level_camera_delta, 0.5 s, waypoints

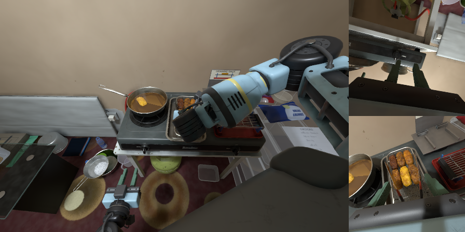R 65 403 359, 12 65 75, 98 2 -18, 87. L -178 539 167, -2 30 95, -100 1 -2, 32. Base. Head -24 49. Camera 1144, 0 75 66, 100 0 0

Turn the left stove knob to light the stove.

R498501501502498497500 L540502555511504501500
